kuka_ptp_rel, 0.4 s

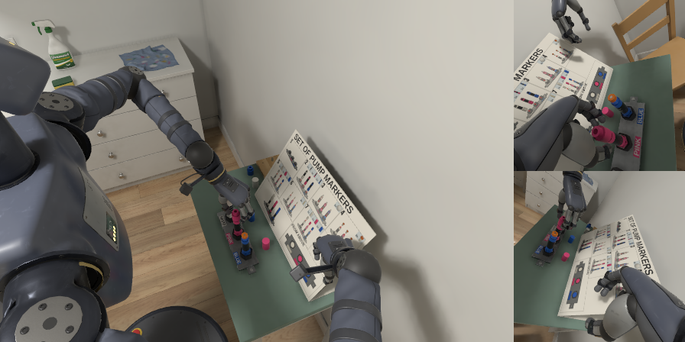R joints 76 52 -93 99 97 -44 -31, 518 -156 203, 0 0 -100, 34 94 0, 45, tips 15 16 124, 23 77 125, 6 77 125, -10 40 66, -22 40 60. L joints 60 57 -97 123 39 -40 32, 401 128 127, -1 0 -100, -63 78 1, 35, tips 15 -21 124, 24 -72 125, 6 -71 125, -10 -40 66, -21 -39 60. Torso joints 823. Camera 243 -423 929, 26 63 -73, 91 -41 -3

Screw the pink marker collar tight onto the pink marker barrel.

R: PTP_REL {A1 0.06, A2 -0.01, A3 -0.03, A4 0.13, A5 -0.14, A6 0.00, A7 0.20}
L: PTP_REL {A1 -14.75, A2 -9.50, A3 11.44, A4 5.23, A5 -24.21, A6 -37.55, A7 45.29}
L: GRIP(35.4)
